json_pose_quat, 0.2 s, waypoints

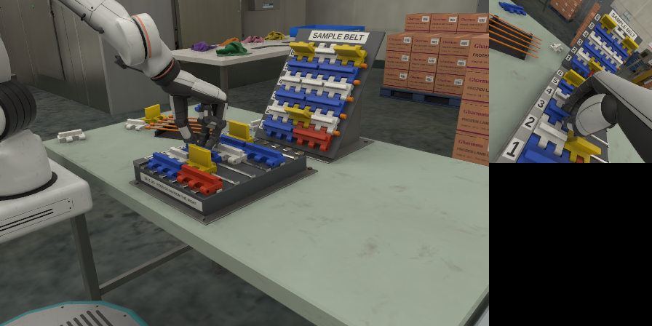R 405 -249 78, 4 -1 -100, 100 -3 4, 6, tips 21 53 177, 34 79 178, 9 80 178, -15 61 79, -31 60 72. Base. Camera -164 -1003 402, 64 68 -37, 72 -69 -3
{"arm": {"position": [0.405, -0.249, 0.078], "rotation": [0.016, 0.717, 0.697, 0.009], "gripper": 0.006, "thumb": [0.021, 0.053, 0.177], "index": [0.034, 0.079, 0.178], "middle": [0.009, 0.080, 0.178], "ring": [-0.015, 0.061, 0.079], "little": [-0.031, 0.060, 0.072]}, "base": [0.000, 0.000, 0.000]}

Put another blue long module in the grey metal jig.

{"arm": {"rotation": [0.017, 0.717, 0.697, 0.009], "gripper": 0.000, "thumb": [0.022, 0.065, 0.173], "index": [0.033, 0.072, 0.176], "middle": [0.009, 0.074, 0.175], "ring": [-0.014, 0.060, 0.079], "little": [-0.030, 0.059, 0.072]}}
